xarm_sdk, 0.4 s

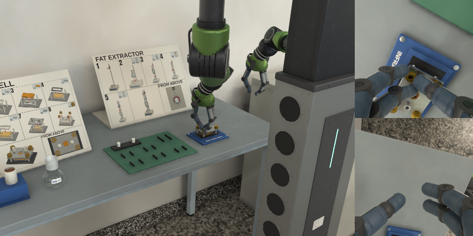R 389 -290 142, 0 0 -100, -95 -32 0, 20, tips 0 -19 146, 12 18 146, -12 18 146. L 367 -16 53, -7 -4 -100, 92 37 -8, 0, tips 0 8 145, 12 -14 148, -12 -1 144. Base. Camera -678 854 681, 75 -53 -40, -57 -82 2
right.set_servo_cartesian([388.9, -290.1, 142.0, 179.8, -0.1, -71.3])
right.set_gripper_position(133)
right.move_thumb(0.0, -19.0, 145.5)
right.move_index(11.5, 17.9, 146.4)
right.move_middle(-11.5, 17.8, 146.3)
left.set_servo_cartesian([367.0, -15.6, 53.5, -175.3, 0.7, 112.0])
left.set_gripper_position(0)
left.move_thumb(0.0, 8.1, 144.5)
left.move_index(11.5, -14.4, 148.4)
left.move_middle(-11.5, -1.5, 143.7)
base.move(0.0, 0.0, 0.0)

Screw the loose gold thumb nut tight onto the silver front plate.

right.set_servo_cartesian([388.9, -289.1, 142.4, 179.8, -0.2, -71.3])
right.set_gripper_position(138)
right.move_thumb(0.0, -19.1, 145.5)
right.move_index(11.5, 18.6, 146.9)
right.move_middle(-11.5, 17.9, 146.3)
left.set_servo_cartesian([366.5, -15.5, 52.6, -176.0, 1.2, 62.2])
left.move_thumb(0.0, 2.1, 142.6)
left.move_index(11.5, -4.1, 144.6)
left.move_middle(-11.5, -2.3, 144.2)
base.move(0.0, 0.1, 0.0)
